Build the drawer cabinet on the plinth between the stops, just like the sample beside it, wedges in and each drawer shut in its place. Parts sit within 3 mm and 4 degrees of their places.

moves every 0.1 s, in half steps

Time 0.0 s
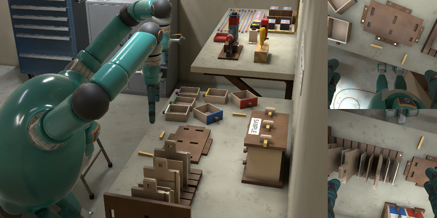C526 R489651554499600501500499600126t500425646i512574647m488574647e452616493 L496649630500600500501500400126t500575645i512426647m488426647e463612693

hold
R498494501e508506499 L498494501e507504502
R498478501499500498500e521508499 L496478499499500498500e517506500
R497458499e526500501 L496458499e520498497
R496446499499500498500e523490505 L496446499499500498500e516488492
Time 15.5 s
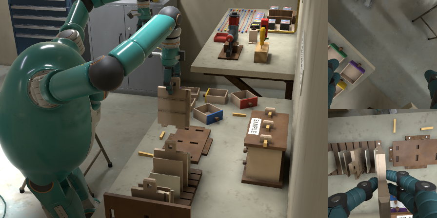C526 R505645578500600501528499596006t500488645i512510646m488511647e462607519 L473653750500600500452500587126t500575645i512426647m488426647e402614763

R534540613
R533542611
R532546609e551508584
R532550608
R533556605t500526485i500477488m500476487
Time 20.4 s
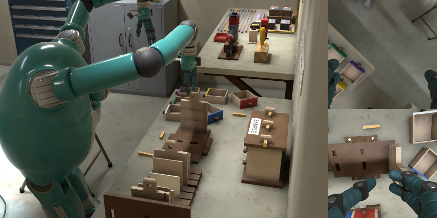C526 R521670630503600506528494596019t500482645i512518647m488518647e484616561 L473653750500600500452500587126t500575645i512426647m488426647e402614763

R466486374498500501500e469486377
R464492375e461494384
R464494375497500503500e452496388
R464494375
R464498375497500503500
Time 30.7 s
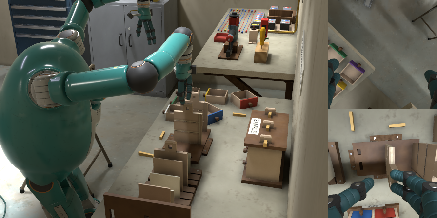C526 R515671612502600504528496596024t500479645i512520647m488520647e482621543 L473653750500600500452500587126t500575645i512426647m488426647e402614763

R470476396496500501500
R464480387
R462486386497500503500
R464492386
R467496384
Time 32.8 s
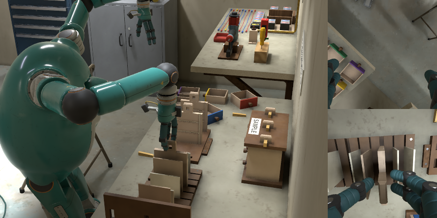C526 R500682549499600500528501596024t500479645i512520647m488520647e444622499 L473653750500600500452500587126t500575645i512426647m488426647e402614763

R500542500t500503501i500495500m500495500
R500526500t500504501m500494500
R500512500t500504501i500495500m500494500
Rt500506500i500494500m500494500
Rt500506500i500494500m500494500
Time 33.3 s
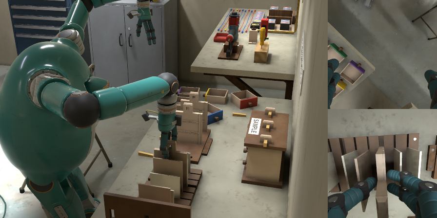C526 R500689549500600499528501596013t500483646i512514647m488514647e445624499 L473653750500600500452500587126t500575645i512426647m488426647e402614763

Rt500506500i500494500m500494500
Rt500501499i500497499m500499499
Rt500512495i500492496m500491496
Rt500522488i500484492m500483492
Rt500530482i500478488m500477488
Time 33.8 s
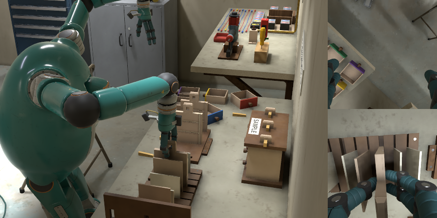C526 R500689549500600500528501596006t500487645i512511646m488511647e445624499 L473653750500600500452500587126t500575645i512426647m488426647e402614763

Rt500528483i500478489
R500494500
R500476500
R501452502
R502426506e500474506
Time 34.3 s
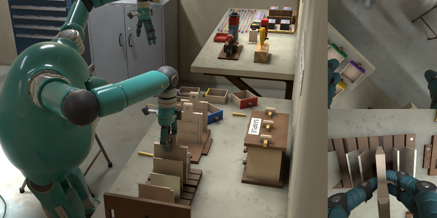C526 R500682549500600500528500596006t500488645i512510646m488511646e445623499 L473653750500600500452500587126t500575645i512426647m488426647e402614763

R503408514e509470514
R507400525e519474519
R509404537
R514438557
R521470577502500499500
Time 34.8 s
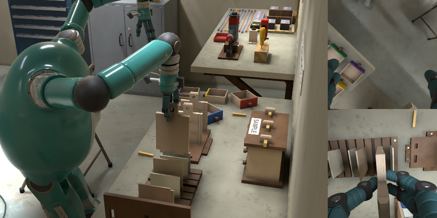C526 R502660560500600500528500596005t500488645i512511646m488511647e451616505 L473653750500600500452500587126t500575645i512426647m488426647e402614763

R525504593504500499500
R525530601504500499500
R523554600504500499500e562516554
R520568593504500499500e555520553
R515574578e546528545
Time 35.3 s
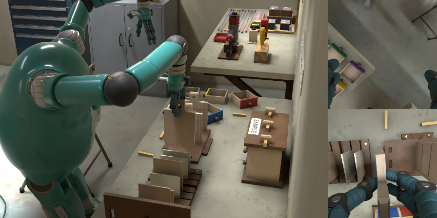C526 R508670584500600503528497596005t500488645i512511646m488511647e468620520 L473653750500600500452500587126t500575645i512426647m488426647e402614763

R511574560e536532536
R506562536e523528522
R502546516e512524509
R500522506e503510501
hold
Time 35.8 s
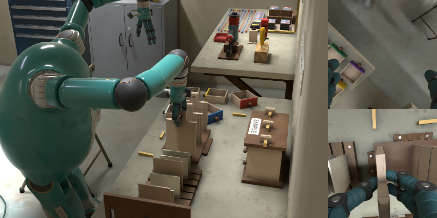C526 R510685594500600503528497596005t500488645i512511646m488511646e474626526 L473653750500600500452500587126t500575645i512426647m488426647e402614763

R500498500
hold
hold
R500504500502500499500
R500508500501500497500
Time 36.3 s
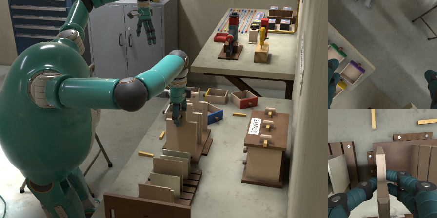C526 R510685594501600504528496596005t500488645i512511646m488511647e474626525 L473653750500600500452500587126t500575645i512426647m488426647e402614763

R500510500501500497500
R500510500
R500512500
R500512500t500526485m500477488
R500512500
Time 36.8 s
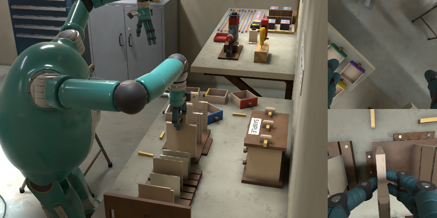C526 R510689594502600504528495596006t500488645i512510646m488511646e474628525 L473653750500600500452500587126t500575645i512426647m488426647e402614763

R500510500
R500506500
hold
hold
R500500500
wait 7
Rt500523488i500481491m500480490
Rt500510496i500492497m500491497
Rt500499500i500501500m500501500
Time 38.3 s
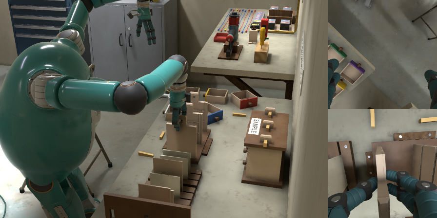C526 R510689594502600504528495596007t500487645i512511647m488511647e474629525 L473653750500600500452500587126t500575645i512426647m488426647e402614763

Rt500498500i500502500m500502500
Rt500497500i500503500m500503500
Rt500497500i500503500m500503500
Rt500493500i500507500m500507500
Rt500495500
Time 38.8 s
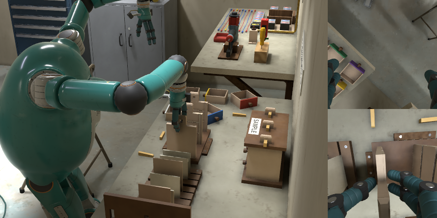C526 R510689594502600504528495596019t500481645i512517647m488517647e474629525 L473653750500600500452500587126t500575645i512426647m488426647e402614763

hold
hold
hold
hold
R500476500
R500450500
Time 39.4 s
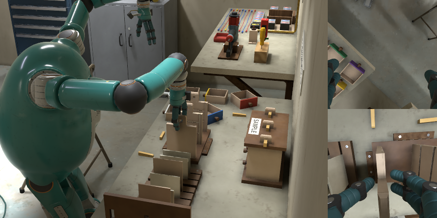C526 R510686594502600504528495596024t500479645i512520647m488520647e474628525 L473653750500600500452500587126t500575645i512426647m488426647e402614763

R499432498
R499428490t500504500i500496500m500495500
R494442466i500495500
R491462438t500501500i500499500m500499500
R484480408498500501500t500506498i500495498m500494498
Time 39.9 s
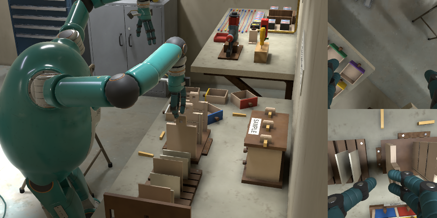C526 R508671584502600505528495596018t500482645i512517647m488517647e469621520 L473653750500600500452500587126t500575645i512426647m488426647e402614763

R479490387t500502500i500498500m500499500e427490426
R473498376t500505499i500496499m500495499e413490423
R468504375501500502500t500508497i500493498m500492497e409496430
R469512377t500499501i500501500m500501500e406498438
R470508379t500496502i500503501
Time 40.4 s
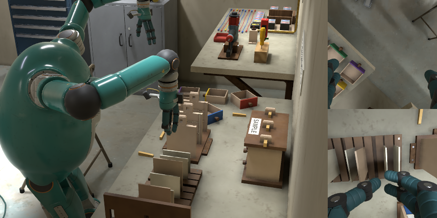C526 R501671550502600504528495596007t500488644i512512645m488511645e446620501 L473653750500600500452500587126t500575645i512426647m488426647e402614763

R468514380
R470516379
R472520378498500501500
R471524381
R471528389
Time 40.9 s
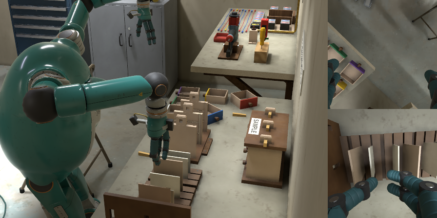C526 R492677517501600504528496596013t500484646i512515646m488515646e422617492 L473653750500600500452500587126t500575645i512426647m488426647e402614763

R477532406
R484536438
R493534469
R498522488
hold
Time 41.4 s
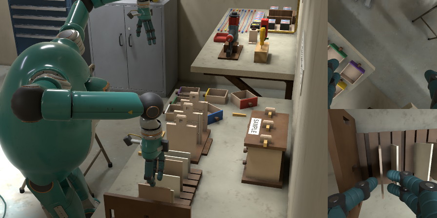C526 R489684505501600503528497596013t500484646i512515646m488515646e415616492 L473653750500600500452500587126t500575645i512426647m488426647e402614763

hold
hold
R500514500
R500528500
R500534500
R500530500t500504500i500497500m500497500
